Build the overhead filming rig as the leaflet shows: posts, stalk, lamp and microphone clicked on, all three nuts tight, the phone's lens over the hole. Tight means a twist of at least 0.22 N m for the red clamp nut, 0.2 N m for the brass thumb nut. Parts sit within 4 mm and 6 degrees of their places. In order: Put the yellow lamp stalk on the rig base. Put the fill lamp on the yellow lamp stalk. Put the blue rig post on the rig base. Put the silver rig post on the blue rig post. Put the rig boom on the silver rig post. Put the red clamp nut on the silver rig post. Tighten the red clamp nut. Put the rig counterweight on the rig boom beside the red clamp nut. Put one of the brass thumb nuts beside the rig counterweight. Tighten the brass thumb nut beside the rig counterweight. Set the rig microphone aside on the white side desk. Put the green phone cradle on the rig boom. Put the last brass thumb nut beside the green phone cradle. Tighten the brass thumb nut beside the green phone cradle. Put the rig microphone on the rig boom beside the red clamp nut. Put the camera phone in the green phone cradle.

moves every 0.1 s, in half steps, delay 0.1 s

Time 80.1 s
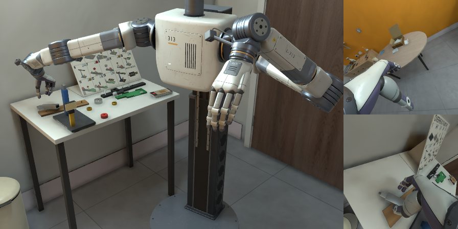C526 R333689688486599494541512591046t515516624i524577625m506577625r490540566l478539560e387610614 L528602451500600500555500584096t515512623i521394624m504394625r487393622l472396602e606603489

R502504499
hold
R500502500
hold
hold
R499524498499502498500
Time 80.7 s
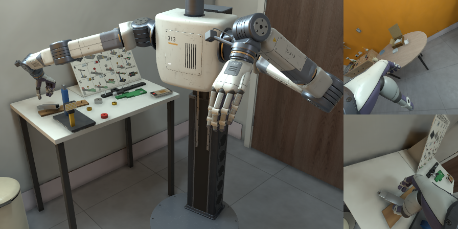C526 R334690688488599492543512590046t515516624i524577625m506577625r490540566l478539560e387611616 L528602451500600500555500584096t515512623i521394624m504394625r487393622l472396602e606603489

R499548498e503528526
R500558500499500498500
R498552501499500498500
R499542498
R499534498
